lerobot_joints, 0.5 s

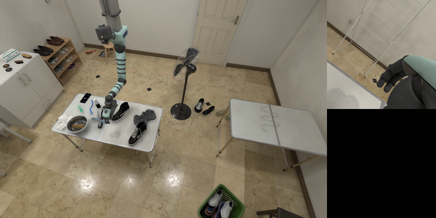R joints 1 14 92 -4 -59 2, 593 16 190, 17 1 -99, 98 3 17, 47, tips 15 16 124, 23 78 125, 5 78 125, -11 40 66, -27 38 59. Torso joints 333. Base. Camera 1321 748 1563, -59 -12 -80, -22 98 1
{"j1.pos": 1.1, "j2.pos": 13.6, "j3.pos": 92.4, "j4.pos": -4.0, "j5.pos": -59.1, "j6.pos": 1.7, "grip.pos": 49, "thumb_x.pos": 15.0, "thumb_y.pos": 16.1, "thumb_z.pos": 124.1, "index_x.pos": 23.3, "index_y.pos": 77.7, "index_z.pos": 125.0, "middle_x.pos": 5.0, "middle_y.pos": 78.1, "middle_z.pos": 125.2, "ring_x.pos": -11.3, "ring_y.pos": 40.2, "ring_z.pos": 65.7, "little_x.pos": -27.1, "little_y.pos": 37.6, "little_z.pos": 59.4, "t1.pos": 332.9, "forward.pos": 0.0, "left.pos": 0.0, "turn_left.pos": 0.0}

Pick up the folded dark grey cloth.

{"j1.pos": 4.2, "j2.pos": 9.0, "j3.pos": 98.5, "j4.pos": -6.4, "j5.pos": -61.5, "j6.pos": 2.7, "grip.pos": 49, "thumb_x.pos": 15.1, "thumb_y.pos": 15.9, "thumb_z.pos": 124.1, "index_x.pos": 23.4, "index_y.pos": 78.3, "index_z.pos": 125.5, "middle_x.pos": 5.0, "middle_y.pos": 78.3, "middle_z.pos": 125.3, "ring_x.pos": -11.3, "ring_y.pos": 40.6, "ring_z.pos": 66.0, "little_x.pos": -27.0, "little_y.pos": 37.4, "little_z.pos": 60.0, "t1.pos": 332.9, "forward.pos": 0.0, "left.pos": -0.5, "turn_left.pos": 0.0}
